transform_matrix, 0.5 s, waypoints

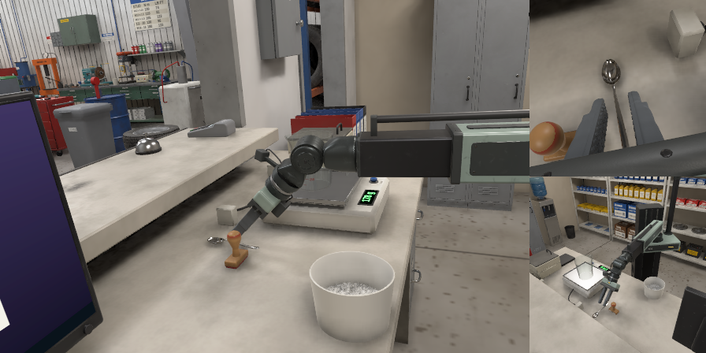R 706 -524 47, 50 -48 -72, -70 -71 0, 27. Camera 939 319 450, -32 -90 -30, -93 36 -9
matrix: 0.515 -0.699 0.496 0.706 -0.506 -0.715 -0.482 -0.524 0.692 -0.003 -0.722 0.047; gripper: 0.027

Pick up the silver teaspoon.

matrix: 0.507 -0.699 0.504 0.706 -0.498 -0.715 -0.491 -0.524 0.704 -0.003 -0.711 0.017
